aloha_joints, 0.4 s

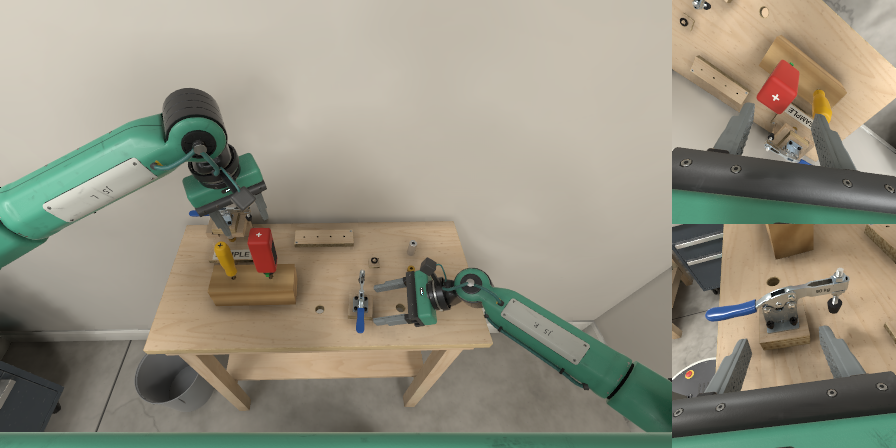R joints 18 42 -49 98 -80 45 -75, 476 -100 30, 7 87 -49, 100 -8 0, 72. L joints 64 42 -62 118 -105 102 -84, 517 164 280, 8 -8 -99, -45 89 -11, 60. Torso joints 794. Base. Head 0 50. Camera 133 0 731, 64 0 -77, 0 -100 0
[1.123, 0.734, -1.074, 2.064, -1.839, 1.777, -1.473, 0.55, 0.307, 0.734, -0.849, 1.706, -1.395, 0.794, -1.312, 0.65, 0.794, 0.000, 0.000, 0.000, 0.001, 0.874]

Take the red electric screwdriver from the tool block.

[1.279, 0.680, -1.288, 1.964, -1.749, 1.744, -1.853, 0.55, 0.308, 0.735, -0.851, 1.711, -1.403, 0.791, -1.306, 0.65, 0.794, 0.000, 0.000, 0.000, 0.001, 0.873]
